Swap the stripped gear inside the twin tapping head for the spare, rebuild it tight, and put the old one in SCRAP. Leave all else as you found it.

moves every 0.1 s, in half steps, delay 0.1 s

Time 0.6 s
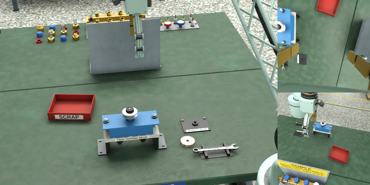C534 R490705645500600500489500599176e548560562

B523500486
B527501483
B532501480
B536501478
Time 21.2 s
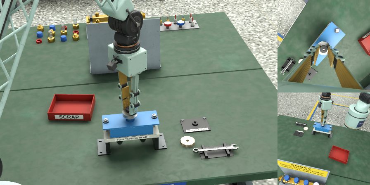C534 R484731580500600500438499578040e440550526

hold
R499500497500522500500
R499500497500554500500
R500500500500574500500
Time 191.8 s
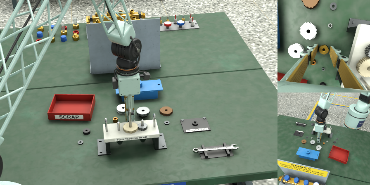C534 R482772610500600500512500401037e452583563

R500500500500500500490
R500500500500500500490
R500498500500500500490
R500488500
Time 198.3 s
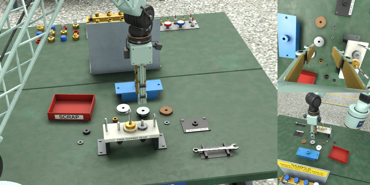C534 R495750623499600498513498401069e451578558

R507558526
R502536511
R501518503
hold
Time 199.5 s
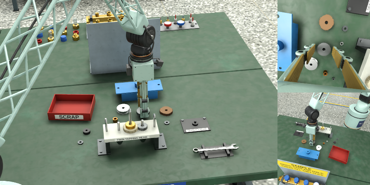C534 R496769626500600500513500401069e456590567

hold
hold
R500500500500502500460
R500500500500502500460
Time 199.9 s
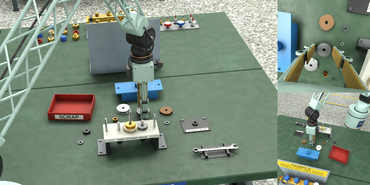C534 R496768626500600500512500401069e456590567

R500500500500500500460
R500500500500500500460
R500500500500500500490
R500500500500500500490
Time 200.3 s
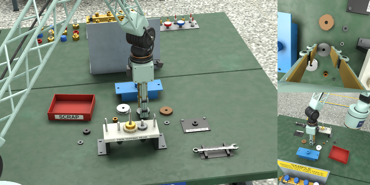C534 R496768626500600500512500401052e456590567

R500498500500500500490
R500488500
R499472497
R491446484500498500500
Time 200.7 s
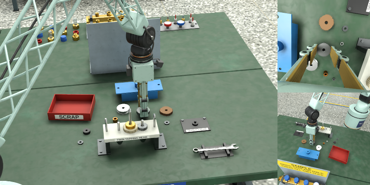C534 R496766626500600500512500401052e455588566

R484424468
R476412450500496500500
R471412440
R469418435497498503500
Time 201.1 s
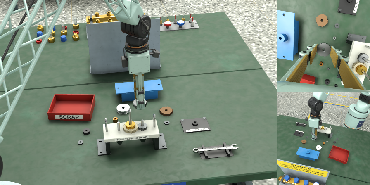C534 R491749616501600502514502401052e448572554

R468420432495498502500
R468424428495496502500
R465424424
R465428424497496503500
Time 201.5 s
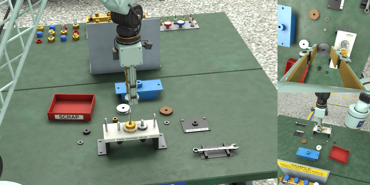C534 R484732601501600502516501401052e439557538

R463432422
R464442420495498502500
R463454422495496502500
R470484439
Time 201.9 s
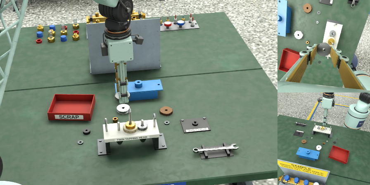C534 R476720584501600501519501402052e430545522

R480518458497498501500
R493556480
R498576493
R500572500
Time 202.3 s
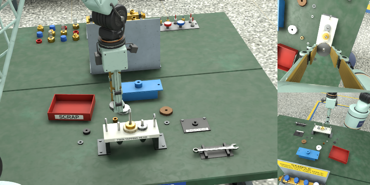C534 R473730578500600500520500402052e433547525

R498550499
R500522500
hold
hold
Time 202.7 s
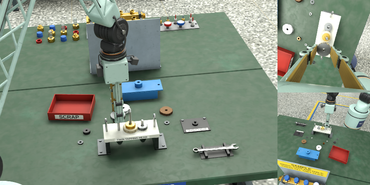C534 R473737578500600500520500402052e437551529

hold
R498506499
R499514497
R500518500
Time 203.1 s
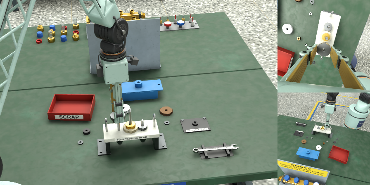C534 R473738578501600500520500402052e437551530

R500518500
R500524500
R500530500500500500500
R500532500
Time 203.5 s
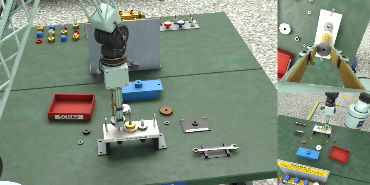C534 R473744578500600500520500402052e440555534

R498528499
R498518499
R498510499
hold
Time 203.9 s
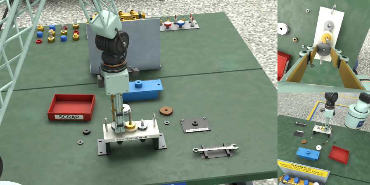C534 R473749578501600500520500402052e442558537

hold
R500500500
hold
R500500500500500500517
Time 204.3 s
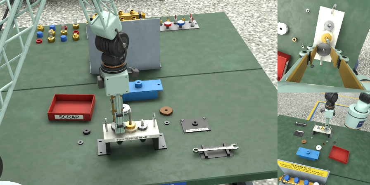C534 R473749578500600500520500402052e442558538

hold
hold
hold
hold
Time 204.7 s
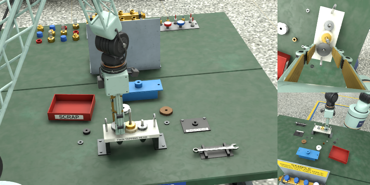C534 R473749578500600500520500402069e442558537

hold
hold
R500490500
R500478500
R500464500
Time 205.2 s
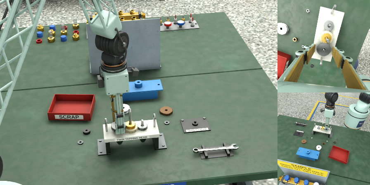C534 R473747578500600500520500402069e441556536

R499458502500500500463
R497458514499502502500
R494470532
R492492559500504500500
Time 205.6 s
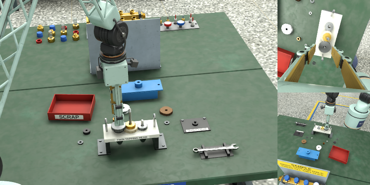C534 R472738581500600500519500402051e437552532

R488512577500504500500
R486530587500504500500
R485540584
R488548583502504501500
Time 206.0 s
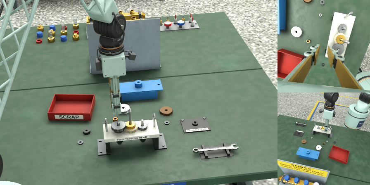C534 R469743599500600498516498401032e436560545

R487554579
R489560569504504500500
R491560558
R495552536504504500500
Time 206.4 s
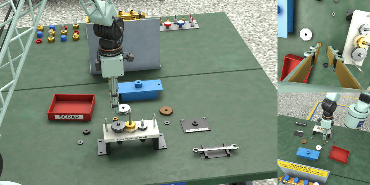C534 R467756614500600498513498401032e437572559

R497538520504504500500
R498520506
hold
hold
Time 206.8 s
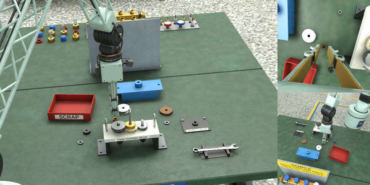C534 R466761616500600499512499401032e438575563

hold
R502518501
R502536501
R502550501
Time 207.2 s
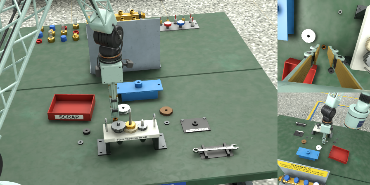C534 R467765616500600500512500401032e439578565

R500548500
R500532500
hold
hold
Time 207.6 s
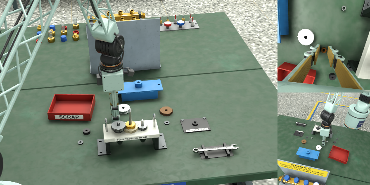C534 R467771616500600499512499401032e441582568

hold
R500500500500500500468
hold
hold
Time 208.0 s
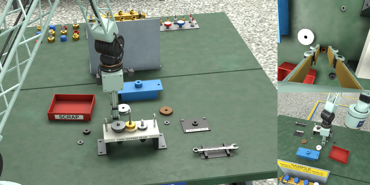C534 R467771616500600500512500401023e441582568

hold
hold
hold
hold
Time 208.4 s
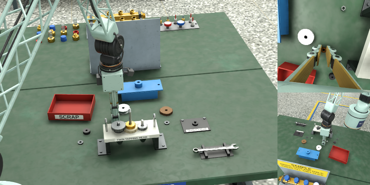C534 R467771616500600500512500401018e441582568

R500490500
R500474500
R501446498
R502422494
R505408487
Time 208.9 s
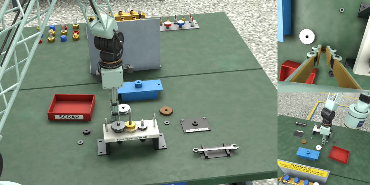C534 R467763616501600500512500401018e438575562

R509406482
R513408471
R519410460
R526418448
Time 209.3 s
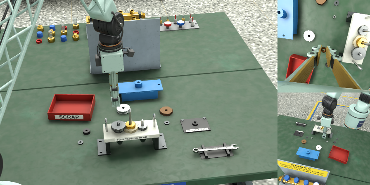C534 R469743611501600501512501401018e434561548

R530430437
R534444427
R539454421
R541468415
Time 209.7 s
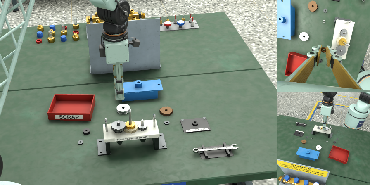C534 R476728597500600501512501401018e434551532

R539480419
R531492435
R521498457
R510502478
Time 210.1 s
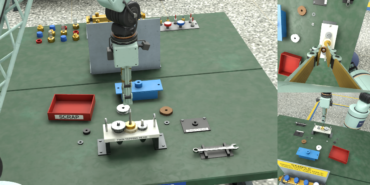C534 R483724581500600502512502401018e437547522

hold
hold
hold
R502508501
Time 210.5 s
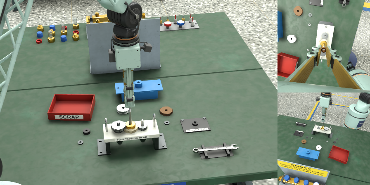C534 R484724580500600500512500401018e437548523

R502516501
R502520501
R500520500
R498526499
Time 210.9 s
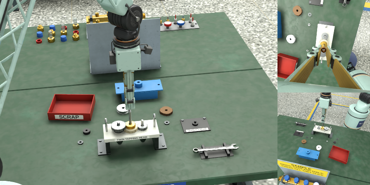C534 R484727580500600500512500401018e439549525

R498538499
R500554500
R500566500
R500558500
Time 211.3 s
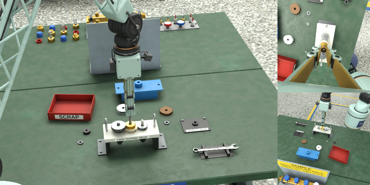C534 R484737580500600499512499401018e444555531

R500538500
R500520500
R500514500
hold
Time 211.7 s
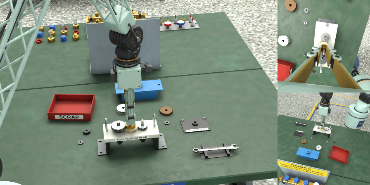C534 R484745580500600500512500401018e447558535

hold
hold
R500500500500500500513
hold
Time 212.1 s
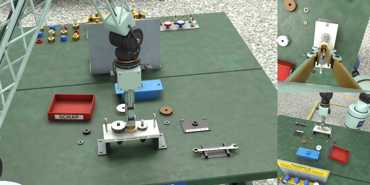C534 R484746580500600500512500401018e447558535

hold
hold
R500498500
R500486500
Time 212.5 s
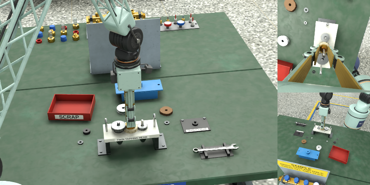C534 R484746580500600500512500401032e447558535

R500470500
R500450500
R500434500
R500424500
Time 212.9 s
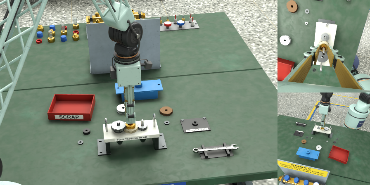C534 R484738580500600500512500401032e442553529

R500426504500500500540
R501444520499500502540
R503462542499500502540
R506488573499500502540
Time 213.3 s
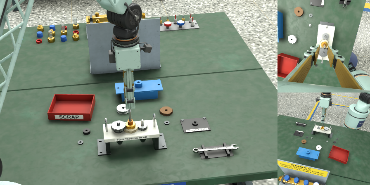C534 R485723582500600501512500401042e436548524

R507504595500500500540
R508520604500500500540
R508526604500500500527
R508532602
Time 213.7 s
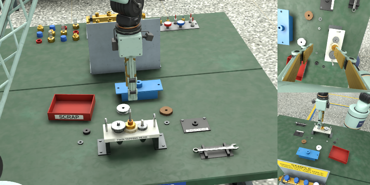C534 R486724602500600499511499401099e439557538

R508536604
R507536599
R509538600
R508540597
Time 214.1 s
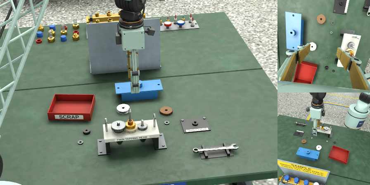C534 R488731624500600498511498401104e442569554

R507542599
R507542599
R509544600
R508544597
